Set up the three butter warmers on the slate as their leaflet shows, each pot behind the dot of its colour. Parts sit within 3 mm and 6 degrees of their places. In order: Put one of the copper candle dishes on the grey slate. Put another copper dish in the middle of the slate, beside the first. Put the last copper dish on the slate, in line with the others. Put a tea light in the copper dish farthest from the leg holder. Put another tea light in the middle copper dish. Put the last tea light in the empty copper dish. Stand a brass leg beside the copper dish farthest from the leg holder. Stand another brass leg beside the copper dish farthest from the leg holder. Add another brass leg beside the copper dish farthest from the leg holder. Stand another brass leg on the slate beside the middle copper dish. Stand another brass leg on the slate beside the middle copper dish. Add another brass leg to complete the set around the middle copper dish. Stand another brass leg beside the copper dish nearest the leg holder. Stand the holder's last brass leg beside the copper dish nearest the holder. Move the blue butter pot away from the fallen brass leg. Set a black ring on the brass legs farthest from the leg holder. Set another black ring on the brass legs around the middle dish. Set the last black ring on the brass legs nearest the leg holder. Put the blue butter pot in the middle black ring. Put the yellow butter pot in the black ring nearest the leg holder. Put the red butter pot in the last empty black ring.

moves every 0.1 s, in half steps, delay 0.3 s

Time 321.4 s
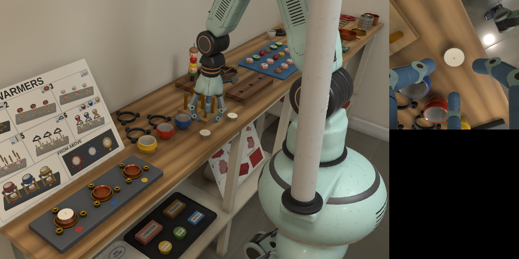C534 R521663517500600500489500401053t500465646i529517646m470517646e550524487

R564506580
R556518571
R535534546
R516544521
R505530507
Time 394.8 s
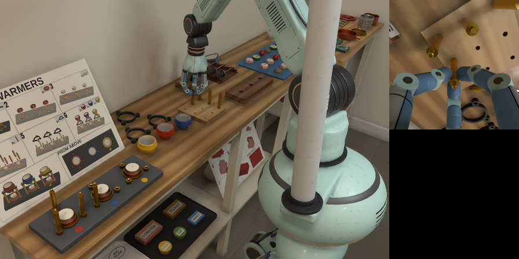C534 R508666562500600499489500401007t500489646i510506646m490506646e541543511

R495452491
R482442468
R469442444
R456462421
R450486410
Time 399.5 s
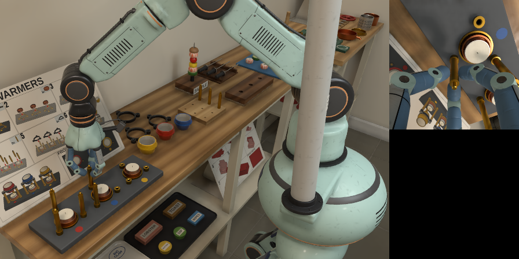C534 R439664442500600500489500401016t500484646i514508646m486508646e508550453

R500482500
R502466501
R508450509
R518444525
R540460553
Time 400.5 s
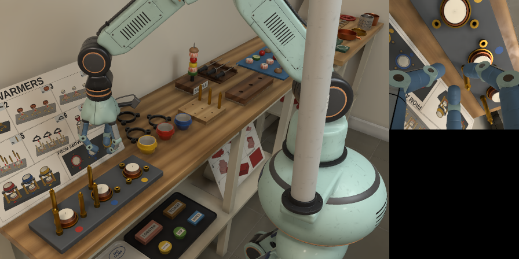C534 R449651455499600500489500401027t500479647i519511646m481511646e518539459

R566498587
R567498586
R569498587
R569498587
R569498587
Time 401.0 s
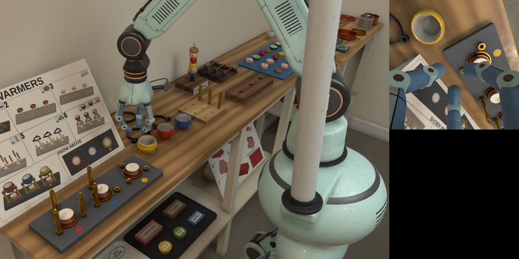C534 R468651479499600499489499401027t500479647i519511646m481511646e531530469

R567498588
R566498587
R567498586
R569498587
R567498588
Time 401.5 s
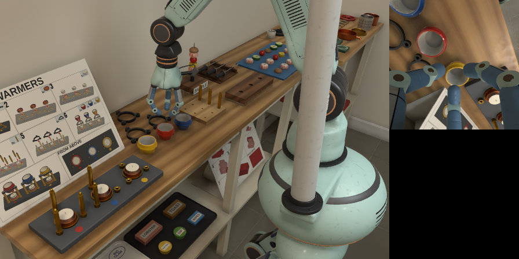C534 R488650502499600499489499401027t500479647i519511646m481511646e542525477

R567498588
R567498588500500500500
R567498588
R567498588
R567498588
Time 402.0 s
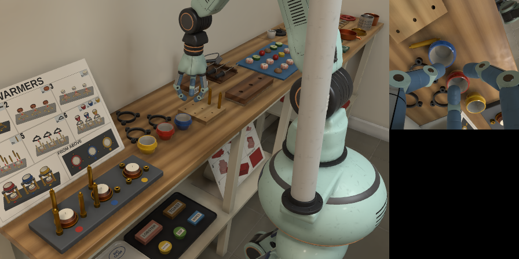C534 R507650525499600499489499401027t500479647i519511646m481511646e549524484

R566500587
R564508583
R557518575
R538536552
R518546525
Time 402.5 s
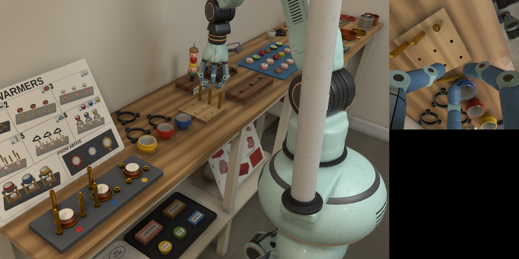C534 R526649549499600499489499401027t500479647i519511646m481511646e555525494

R505532507
R500512500
hold
hold
R500516500
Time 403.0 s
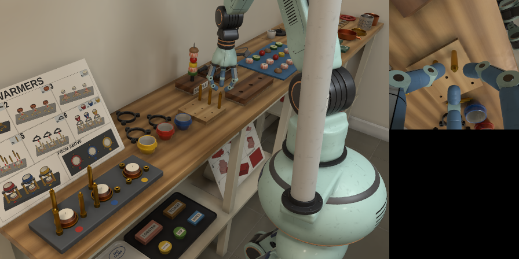C534 R533657558500600499489499401027t500479647i519511646m481511646e555531504

R498534499
R498540499
R500534500
R501522498
hold
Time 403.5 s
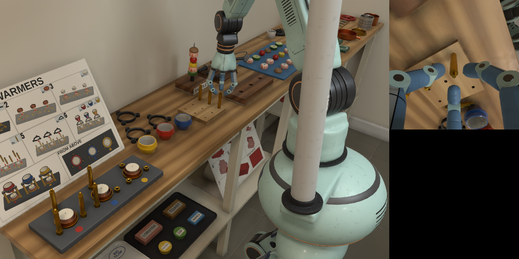C534 R533662558500600499489499401027t500479647i519511646m481511646e554533506

hold
hold
Rt500506500i491495501m509495501
hold
Rt500506500i495497500m505498500
Rt500504500i498499499m502499499
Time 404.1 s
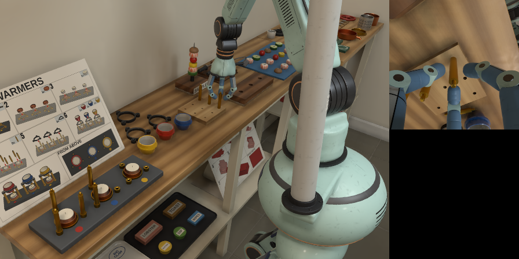C534 R533666557500600499489499401027t500479647i519511646m481511646e552535508

Rt500505498i494497497m506497497
Rt500501499i499499499m501499499
Rt500505498i494497497m506497497
Rt500509496i490494494m510494494
Rt500511494i487492492m513492492
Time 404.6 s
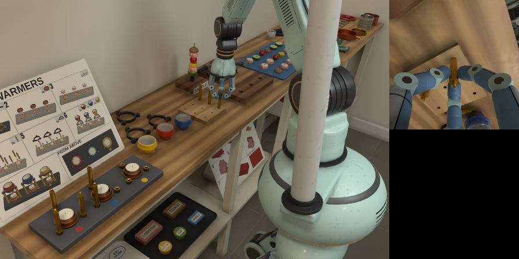C534 R533666557500600499489499401010t500486647i511506647m489507647e552535508

Rt500510495
R500494500
R500484500
R498472499
R497460495
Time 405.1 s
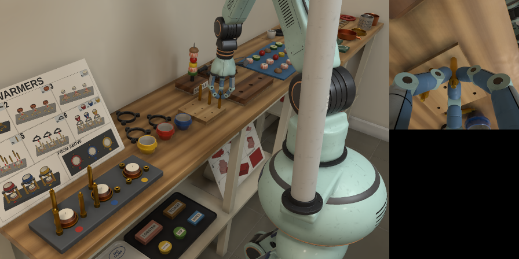C534 R533666557500600499489499401007t500488646i510506646m490506646e552535508

R485458475
R465464445
R452476422
R445488412
R442494409
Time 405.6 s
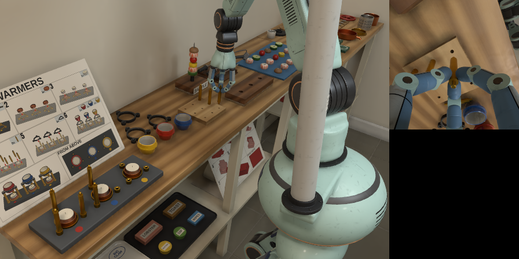C534 R532658555500600500489500401007t500488646i509506646m490506646e554530503

R444496411
R444496411
R444496411
R444496411
R442496409
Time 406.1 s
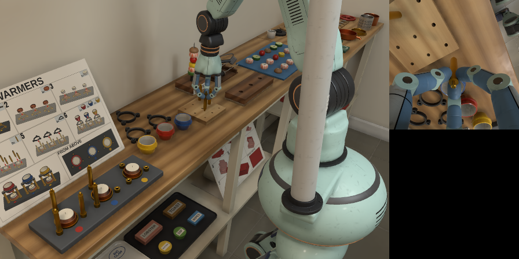C534 R517654532500600500489500401007t500488646i509506646m490506646e551525489

R442496409
R444498408
R444498408
R444496411
R442496409500500500500
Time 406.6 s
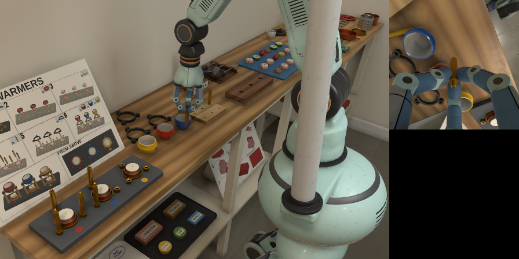C534 R501653508500600500489500401007t500488646i509506646m490506646e547523479

R442496409
R442498409
R442498409
R442496409
R442496409
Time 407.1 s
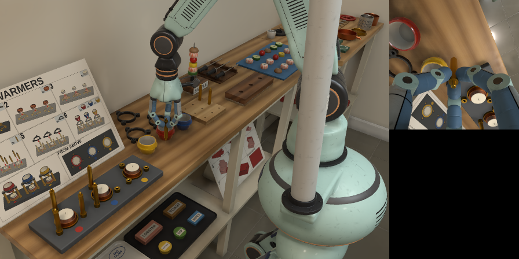C534 R485652484500600501489501401007t500488646i509506646m490506646e541524471

R442498409
R442498409
R444502413
R449510417
R459526436
